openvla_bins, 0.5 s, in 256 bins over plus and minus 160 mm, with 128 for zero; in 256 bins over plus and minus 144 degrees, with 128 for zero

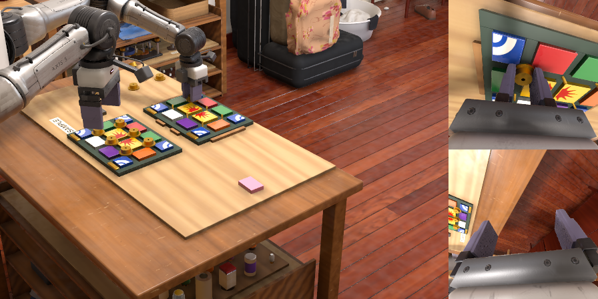R -242 -77 1428, 1 87 49, -19 48 -85, 94. L -99 -169 2216, 0 87 49, 68 36 -64, 26. Base. Camera 991, -1 -87 -49

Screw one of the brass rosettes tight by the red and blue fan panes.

128 128 128 128 128 128 255 128 128 128 128 176 155 46 128 128 128
